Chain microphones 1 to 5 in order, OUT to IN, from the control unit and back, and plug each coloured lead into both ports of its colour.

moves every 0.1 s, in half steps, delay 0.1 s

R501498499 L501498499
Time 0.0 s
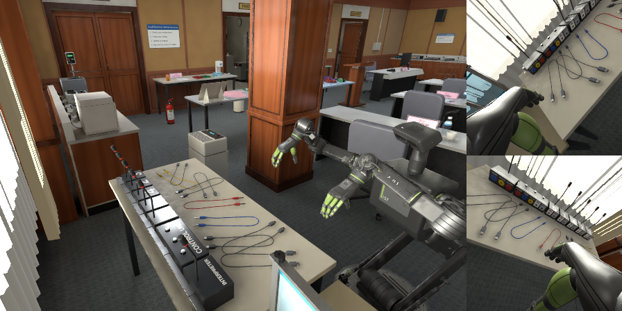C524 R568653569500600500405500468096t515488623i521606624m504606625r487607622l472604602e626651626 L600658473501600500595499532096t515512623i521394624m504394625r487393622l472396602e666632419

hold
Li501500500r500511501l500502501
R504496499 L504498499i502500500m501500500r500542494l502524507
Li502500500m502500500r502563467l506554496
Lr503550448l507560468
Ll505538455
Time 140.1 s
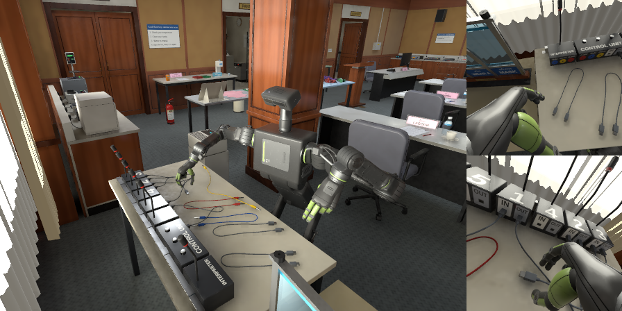C524 R429697592506598483406499465044t515517624i523576625m506576626r490541566l479539559e485647678 L570641453494587549561465571096t515512623i523394624m506394625r490460566l479461560e647633471

R493530487500506500500
R493536487500506500500i500495500m500494500e473478493
R496532493t500504500i500495500m500494500e475472491
R497524497t500504500i500496500m500494500e482478493
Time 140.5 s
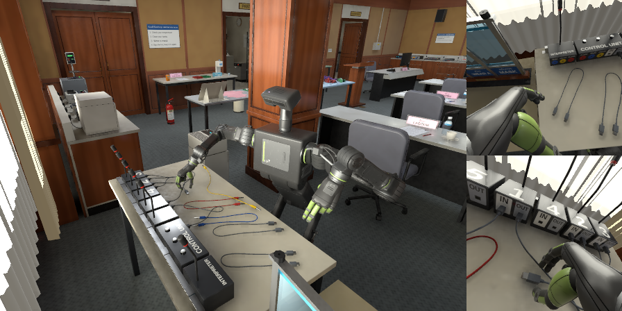C524 R428702590505598482405499468035t515521624i523571625m506570626r490541566l479539559e481645676 L570641453494587549561465571096t515512623i523394624m506394625r490460566l479461560e647633471

R499512499t500504500i500495500m500494500e490488496
Rt500504500i500495500m500494500e497494500
Rt500504500i500495500m500494500
Rt500505500i500495500m500494499
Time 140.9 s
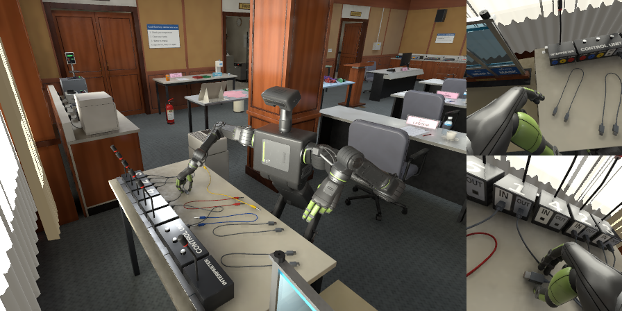C524 R428706590505598482405499469024t515526624i523565625m506564626r490541566l479539559e478642675 L570641453494587549561465571096t515512623i523394624m506394625r490460566l479461560e647633471

Rt500505500i500495500m500493499
Rt500505500i500495500m500494499
Rt500505500i500495500m500494500
Rt500499500i500495500m500500499
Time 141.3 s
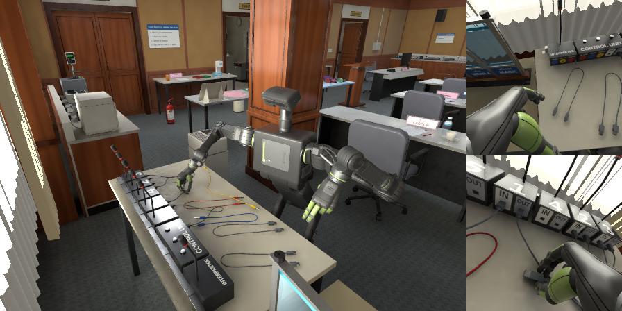C524 R428706590505598482405499469013t515531625i524559625m507558626r490541566l479539559e478642675 L570641453494587549561465571096t515512623i523394624m506394625r490460566l479461560e647633471

Rt500505498i500497499m499497498
Rt501513496i499494498m499493497r500500498l500500498
R500500500t501516496i499494498m499492498r500500497
R499498499500502500500r500500497l501500497
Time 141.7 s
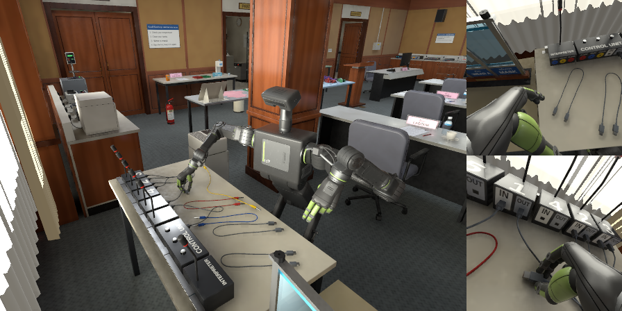C524 R428706590505598482405499469010t515531624i524557626m506555625r490541565l478539558e478642675 L570641453494587549561465571096t515512623i523394624m506394625r490460566l479461560e647633471

R497490494500512500500r500500497e489494494
R494482491501524501500m500493497r500500497l501501498e475484486
R494478489501540501500t501515496r500500497l500500498e456472473
R494478489501556501500r500500497l500500498e439464459
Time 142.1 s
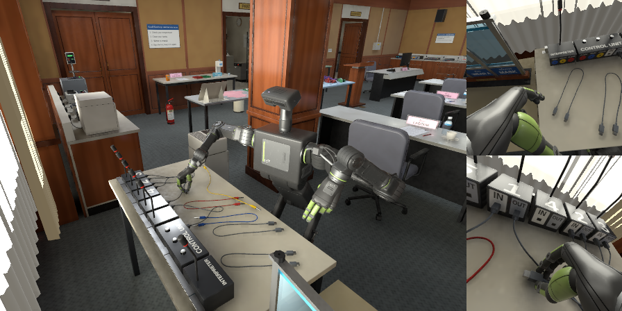C524 R427704589503598482403499478009t515532625i524557626m506555626r490541562l479540556e476640674 L570641453494587549561465571096t515512623i523394624m506394625r490460566l479461560e647633471

R494478486503564503500t501516495i498492497m499492496l500500498
R492480483503566503500t501518495i498491497m499491496r500501497l500501498
R489482483503568503500t501519494i498490497l500501498
R489484483503568503500t502520493i498490496m499490495l500501498
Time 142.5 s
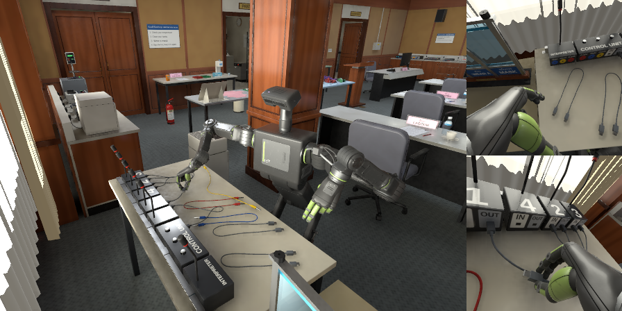C524 R426700586495599484402499522009t515532625i524557626m506555626r490541558l479540553e462634662 L570641453494587549561465571096t515512623i523394624m506394625r490460566l479461560e647633471

R487488482504566501500t502520493i498489496m499489495r499501499
R486492480503566500500l500501499
R486496480503566500500
R486500480503564500500r500501499e465482411
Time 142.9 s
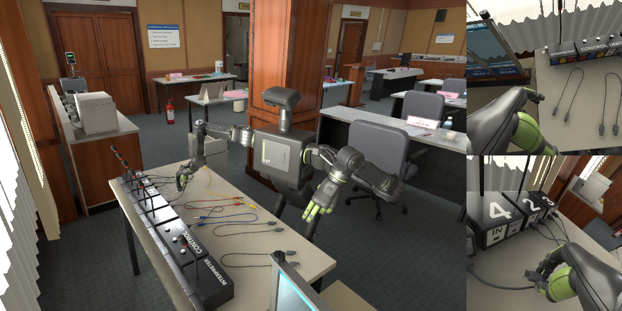C524 R423698583487599490425497566009t515533625i525557626m507555626r490542557l478541551e448629643 L570641453494587549561465571096t515512623i523394624m506394625r490460566l479461560e647633471

R489502483503558500500e474482419
R489502486501548501500e483488440
R490506487500532500500
R490508487500518500500t501518495i497491497m499491496
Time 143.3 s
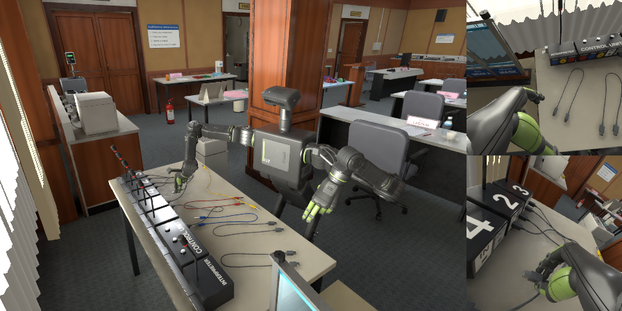C524 R420698579485599497460496591009t515533625i525557626m507555626r490543556l478542551e443626626 L570641453494587549561465571096t515512623i523394624m506394625r490460566l479461560e647633472

Rt501515495i498492497m499492496
R499500499i498492497
R500498503500500500500t501516495
hold
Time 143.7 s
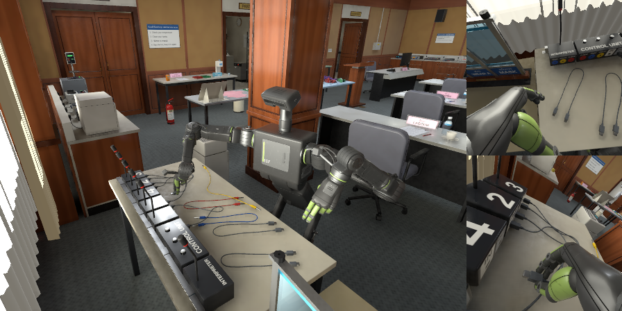C524 R418700577485599499467496594009t515532625i524557626m506555626r490543556l478542551e442626622 L570641453494587549561465571096t515512623i523394624m506394625r490460566l479461560e647633471

hold
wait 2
R501498504
hold
hold
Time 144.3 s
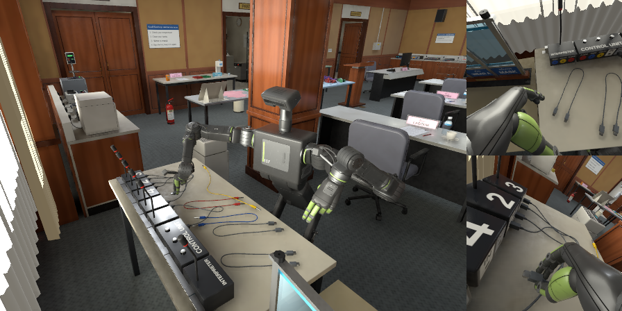C524 R418700577485599499467496594009t515532625i524557626m506555626r490543556l478542551e442626622 L570641453494587549561465571096t515512623i523394624m506394625r490460566l479461560e647633471

hold
R485496490503496500500
R468494479506492500500
R459494470504492501500
R455494469504494501500
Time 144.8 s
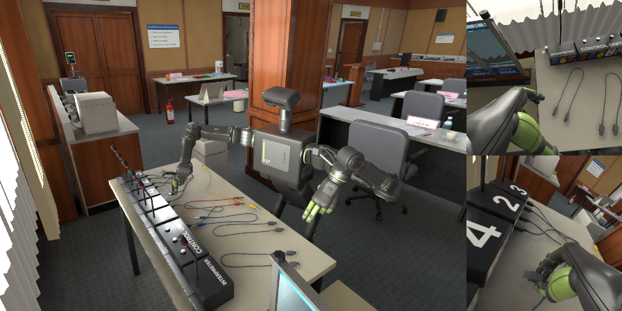C524 R415699575485599501465494593009t515532625i524557626m506555626r490543556l478542551e441626619 L570641453494587549561465571096t515512623i523394624m506394625r490460566l479461560e647633471

R459496473
R469496480
R482498490
R490498496
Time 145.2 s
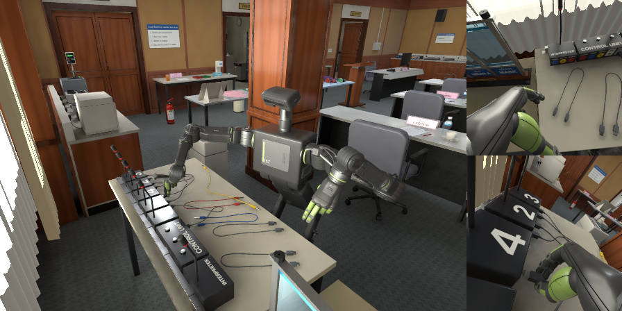C524 R406699569485599502462492592009t515532625i524557626m506555626r490543556l478542551e441626612 L570641453494587549561465571096t515512623i523394624m506394625r490460566l479461560e647633471

R494498497
R494498497
R493498496
R494498497
